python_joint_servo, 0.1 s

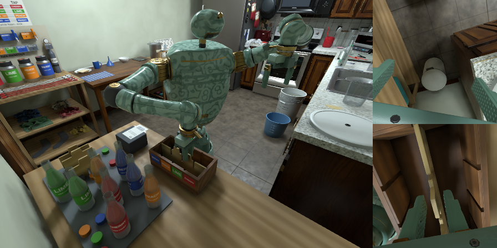R joints 96 48 -94 107 -126 102 -4, 477 -221 101, 0 -1 -100, 53 -85 0, 25. L joints 135 44 -97 106 163 -124 106, 427 199 349, 0 0 -100, 0 100 0, 110. Torso joints 295. Base. Camera 979 -406 615, -79 28 -55, 33 94 0
right.servo_j([1.674, 0.832, -1.644, 1.872, -2.197, 1.787, -0.072])
right.gripper.move(0.025)
left.servo_j([2.354, 0.772, -1.699, 1.857, 2.843, -2.165, 1.856])
left.gripper.move(0.110)
torso.move(0.295)
base.move(0.000, 0.000, 0.000)

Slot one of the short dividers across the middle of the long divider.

right.servo_j([1.749, 0.845, -1.628, 1.892, -2.162, 1.860, -0.098])
left.servo_j([2.354, 0.773, -1.699, 1.858, 2.843, -2.165, 1.857])
